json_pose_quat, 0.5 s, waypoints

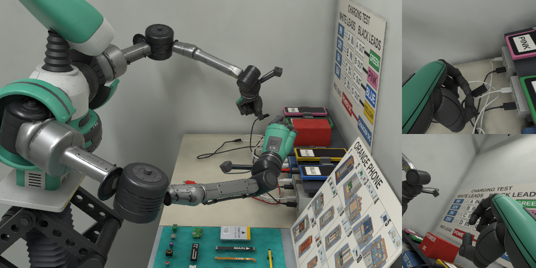R 615 95 210, 31 90 -30, 13 27 95, 7, tips 17 31 106, 18 63 107, 6 43 74, -10 40 66, -21 39 60. L 570 445 130, 31 10 -95, 31 -95 0, 0, tips 18 -38 107, 19 -52 109, 7 -45 62, -10 -43 56, -22 -42 51. Base. Camera 503 -1185 714, -8 93 -36, 100 8 -2
{"right": {"position": [0.615, 0.095, 0.210], "rotation": [0.086, 0.147, 0.793, 0.585], "gripper": 0.007, "thumb": [0.017, 0.031, 0.106], "index": [0.018, 0.063, 0.107], "middle": [0.006, 0.043, 0.074], "ring": [-0.010, 0.040, 0.066], "little": [-0.021, 0.039, 0.060]}, "left": {"position": [0.570, 0.445, 0.130], "rotation": [0.026, -0.974, -0.155, -0.163], "gripper": 0.000, "thumb": [0.018, -0.038, 0.107], "index": [0.019, -0.052, 0.109], "middle": [0.007, -0.045, 0.062], "ring": [-0.010, -0.043, 0.056], "little": [-0.022, -0.042, 0.051]}, "base": [0.000, 0.000, 0.000]}

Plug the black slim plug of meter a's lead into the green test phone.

{"right": {"index": [0.017, 0.062, 0.108], "middle": [0.006, 0.043, 0.075]}, "left": {"position": [0.596, 0.442, 0.135], "rotation": [0.009, -0.985, -0.034, -0.169], "thumb": [0.020, -0.057, 0.094], "index": [0.023, -0.035, 0.095], "middle": [0.007, -0.045, 0.063], "little": [-0.021, -0.042, 0.051]}}
